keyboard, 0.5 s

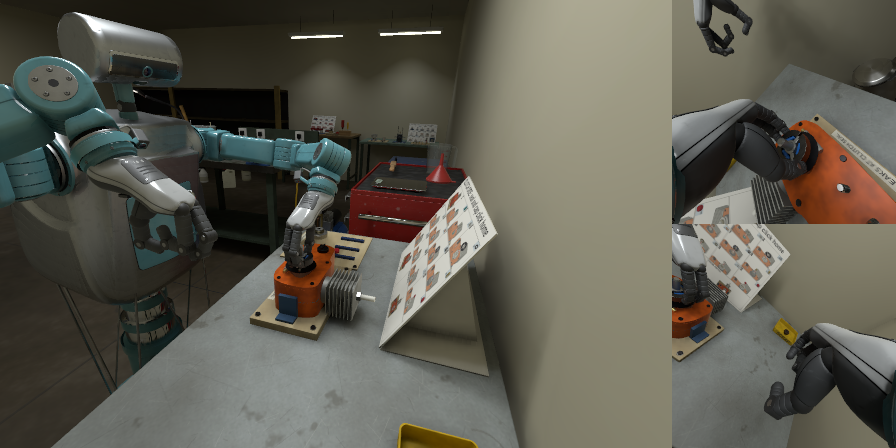R -208 197 356, 0 100 0, 95 0 -30, 27, tips 16 18 106, 16 76 108, 6 43 74. L -64 301 572, 0 100 0, 40 1 92, 44, tips 19 -16 124, 23 -77 126, 5 -73 125. Base. Camera 430, 1 37 93, 100 -3 0

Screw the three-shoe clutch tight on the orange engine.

R> x1 L> z6 thumb 7 29 7 index 0 -18 3 middle -2 -15 4
